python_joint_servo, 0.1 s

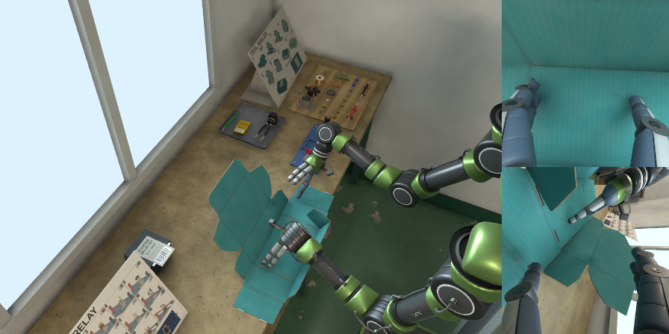R joints 15 25 77 29 -102 -86, 635 -179 900, 20 91 -37, 8 36 93, 126, tips 0 -75 146, 12 75 147, -12 74 147. L joints -15 11 93 32 -75 97, 601 36 819, 38 3 -92, 0 -100 -3, 126, tips 0 75 145, 12 -74 147, -12 -74 146. Torso joints 597. Base. Camera 249 864 2243, 32 -58 -75, -88 -48 0
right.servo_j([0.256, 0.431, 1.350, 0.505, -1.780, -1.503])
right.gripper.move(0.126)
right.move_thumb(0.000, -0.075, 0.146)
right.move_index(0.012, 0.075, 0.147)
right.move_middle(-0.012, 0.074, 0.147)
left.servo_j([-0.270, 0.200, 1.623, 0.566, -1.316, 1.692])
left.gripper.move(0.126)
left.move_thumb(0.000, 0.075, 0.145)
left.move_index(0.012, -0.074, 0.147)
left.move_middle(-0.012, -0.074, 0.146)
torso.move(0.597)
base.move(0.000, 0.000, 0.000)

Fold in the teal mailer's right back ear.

right.servo_j([0.243, 0.538, 1.168, 0.498, -1.726, -1.559])
right.move_thumb(0.000, -0.075, 0.145)
right.move_index(0.012, 0.074, 0.147)
left.servo_j([-0.269, 0.198, 1.596, 0.567, -1.303, 1.682])
left.gripper.move(0.117)
left.move_thumb(0.000, 0.064, 0.149)
left.move_middle(-0.012, -0.054, 0.152)
